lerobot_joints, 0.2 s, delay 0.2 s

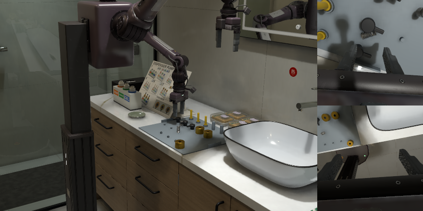R joints -22 139 31 102 -78 43 130, 460 -319 499, 0 0 -100, 0 -100 0, 110. L joints 75 24 -113 76 -59 -6 -101, 485 129 72, 0 0 -100, -91 -42 0, 50. Torso joints 885. Base. Camera -519 -1685 746, 42 86 -29, 90 -44 0
{"right_j1.pos": -21.7, "right_j2.pos": 138.8, "right_j3.pos": 30.7, "right_j4.pos": 102.4, "right_j5.pos": -77.6, "right_j6.pos": 42.9, "right_j7.pos": 130.0, "right_grip.pos": 100, "left_j1.pos": 75.4, "left_j2.pos": 23.5, "left_j3.pos": -113.2, "left_j4.pos": 76.2, "left_j5.pos": -58.9, "left_j6.pos": -6.5, "left_j7.pos": -101.5, "left_grip.pos": 45, "t1.pos": 884.6, "forward.pos": 0.0, "left.pos": 0.0, "turn_left.pos": 0.0}

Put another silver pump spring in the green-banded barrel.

{"right_j1.pos": -21.6, "right_j2.pos": 138.7, "right_j3.pos": 30.7, "right_j4.pos": 102.5, "right_j5.pos": -77.7, "right_j6.pos": 42.9, "right_j7.pos": 130.0, "right_grip.pos": 100, "left_j1.pos": 75.1, "left_j2.pos": 20.2, "left_j3.pos": -114.2, "left_j4.pos": 72.0, "left_j5.pos": -57.8, "left_j6.pos": -5.0, "left_j7.pos": -106.1, "left_grip.pos": 45, "t1.pos": 884.6, "forward.pos": 0.0, "left.pos": 0.0, "turn_left.pos": 0.0}
